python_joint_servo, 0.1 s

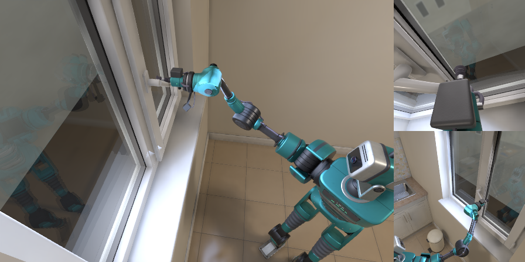R joints 146 65 -55 57 -151 66 -159, 447 -626 1465, 68 -73 -2, -72 -67 -16, 40. Torso joints 436. Camera 706 -7 1964, -36 -54 -77, -81 58 -3
arm.servo_j([2.541, 1.127, -0.967, 1.000, -2.636, 1.148, -2.778])
arm.gripper.move(0.040)
torso.move(0.436)

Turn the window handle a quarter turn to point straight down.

arm.servo_j([2.477, 1.162, -0.996, 1.116, -2.644, 1.193, -2.691])
torso.move(0.435)
